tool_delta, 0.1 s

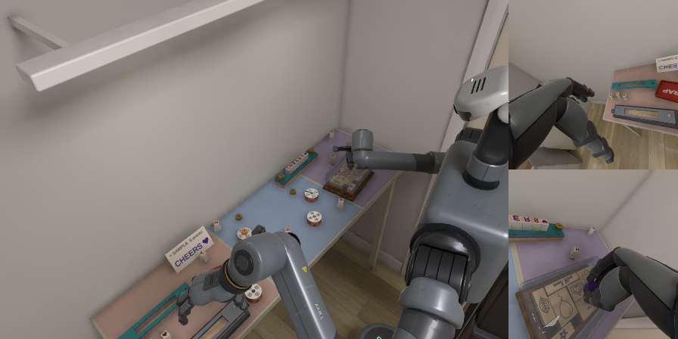R 312 974 1122, 1 100 1, 14 -1 99, 16, tips 17 29 123, 25 63 124, 6 61 124, -14 43 56. L -140 715 394, 0 100 0, 100 0 -5, 96, tips 17 13 122, 29 -106 123, 6 -107 125, -18 -107 121. Base. Camera 1077, -5 66 75, 100 8 0

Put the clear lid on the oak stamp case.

R499500508500500500485t503524491i499487495m500489494r500499500 L500500500 B500500500
